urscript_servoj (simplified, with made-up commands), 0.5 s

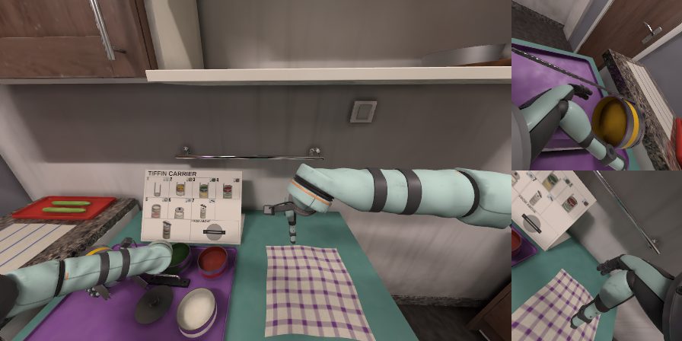R joints 107 54 -81 110 -139 94 -125, 526 -71 246, 0 0 -100, 100 0 0, 81, tips 13 -10 103, 18 89 104, 3 90 105. L joints 68 61 -86 84 95 -141 -57, 507 499 71, 50 85 -16, 79 -36 50, 81, tips 13 24 96, 18 -102 96, 3 -102 97. Torso joints 222. Base. Camera 171 5 578, 90 4 -43, 4 -100 -1
right: servoj([1.8748, 0.9379, -1.4072, 1.9190, -2.4322, 1.6386, -2.1750])
right: rq_move(0)
right: set_thumb([0.013, -0.010, 0.103])
right: set_index([0.018, 0.089, 0.104])
right: set_middle([0.003, 0.090, 0.105])
left: servoj([1.1915, 1.0715, -1.4939, 1.4718, 1.6502, -2.4539, -0.9988])
left: rq_move(0)
left: set_thumb([0.013, 0.024, 0.096])
left: set_index([0.018, -0.102, 0.096])
left: set_middle([0.003, -0.102, 0.097])
set_torso([0.222])
set_base([0.000, 0.000, 0.0000])

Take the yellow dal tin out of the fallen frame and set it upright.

left: servoj([1.1812, 1.0756, -1.4950, 1.4780, 1.6418, -2.4436, -0.9967])
left: set_thumb([0.012, 0.024, 0.095])
left: set_middle([0.004, -0.102, 0.097])
set_base([0.000, 0.000, 0.0001])
